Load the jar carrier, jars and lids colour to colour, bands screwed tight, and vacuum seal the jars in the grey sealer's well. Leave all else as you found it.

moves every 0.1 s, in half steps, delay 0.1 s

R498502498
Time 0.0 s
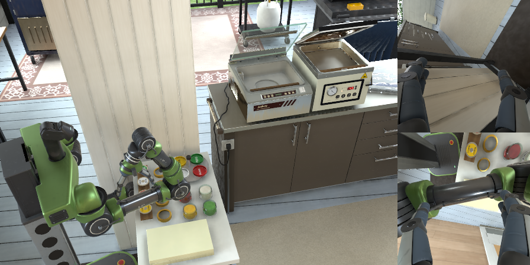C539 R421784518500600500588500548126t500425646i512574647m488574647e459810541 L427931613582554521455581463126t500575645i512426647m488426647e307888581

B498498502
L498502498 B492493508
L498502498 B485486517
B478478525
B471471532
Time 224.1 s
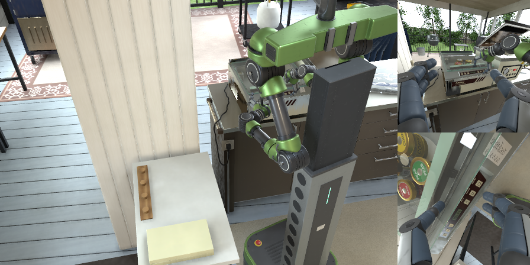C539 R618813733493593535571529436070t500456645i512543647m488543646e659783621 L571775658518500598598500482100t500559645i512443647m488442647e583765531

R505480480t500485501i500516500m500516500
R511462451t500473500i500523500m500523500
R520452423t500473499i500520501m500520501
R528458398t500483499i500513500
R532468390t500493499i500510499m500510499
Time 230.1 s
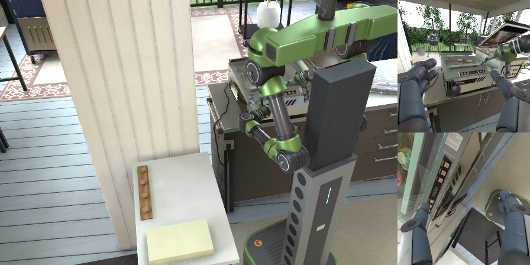C539 R625802708494594534571528435126t500425646i512574647m488574646e666779598 L571775658518500598598500482100t500559645i512443647m488442647e583765531

hold
hold
hold
hold
hold
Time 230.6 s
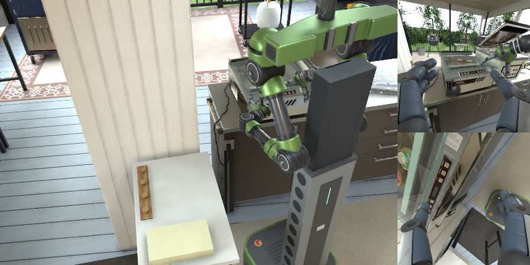C539 R625802708494594534571528435126t500425646i512574647m488574646e666779598 L571775658518500598598500482100t500559645i512443647m488442647e583765531

hold
hold
hold
hold
hold
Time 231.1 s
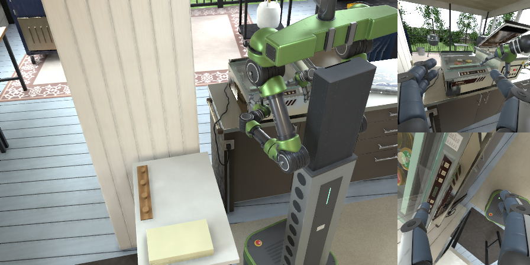C539 R625802708494594534571528435126t500425646i512574647m488574646e666779598 L571775658518500598598500482100t500559645i512443647m488442647e583765531

hold
hold
hold
hold
hold
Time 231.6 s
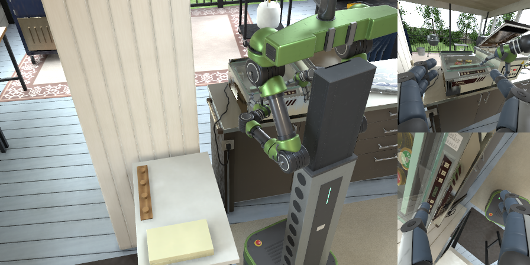C539 R625802708494594534571528435126t500425646i512574647m488574646e666779598 L571775658518500598598500482100t500559645i512443647m488442647e583765531

hold
hold
hold
hold
hold
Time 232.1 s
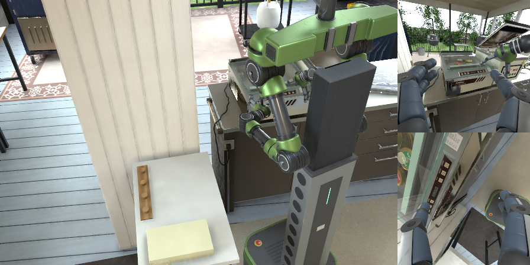C539 R625802708494594534571528435126t500425646i512574647m488574646e666779598 L571775658518500598598500482100t500559645i512443647m488442647e583765531

hold
hold
hold
hold
hold
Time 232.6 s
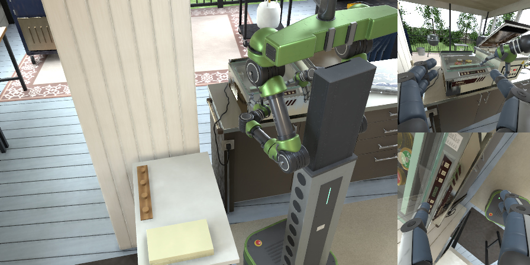C539 R625802708494594534571528435126t500425646i512574647m488574646e666779598 L571775658518500598598500482100t500559645i512443647m488442647e583765531

hold
hold
hold
hold
hold
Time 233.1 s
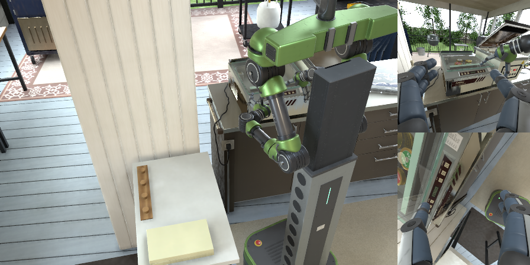C539 R625802708494594534571528435126t500425646i512574647m488574646e666779598 L571775658518500598598500482100t500559645i512443647m488442647e583765531

hold
hold
hold
hold
hold
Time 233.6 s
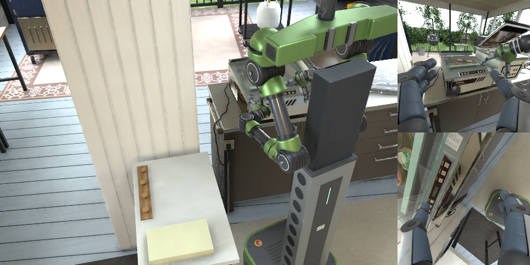C539 R625802708494594534571528435126t500425646i512574647m488574646e666779598 L571775658518500598598500482100t500559645i512443647m488442647e583765531

hold
hold
hold
hold
hold
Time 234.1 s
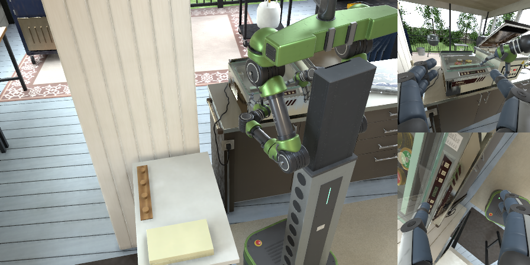C539 R625802708494594534571528435126t500425646i512574647m488574646e666779598 L571775658518500598598500482100t500559645i512443647m488442647e583765531

hold
hold
hold
hold
hold
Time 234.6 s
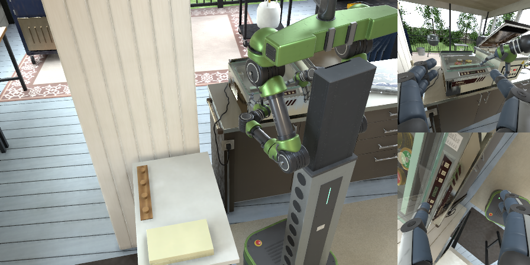C539 R625802708494594534571528435126t500425646i512574647m488574646e666779598 L571775658518500598598500482100t500559645i512443647m488442647e583765531

hold
hold
hold
hold
hold
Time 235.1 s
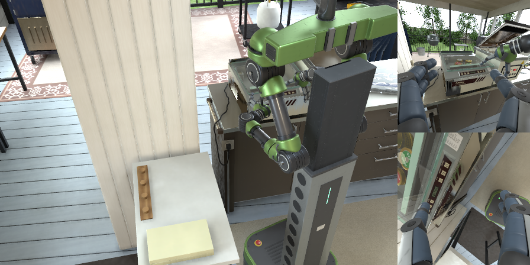C539 R625802708494594534571528435126t500425646i512574647m488574646e666779598 L571775658518500598598500482100t500559645i512443647m488442647e583765531

hold
hold
hold
hold
hold
hold
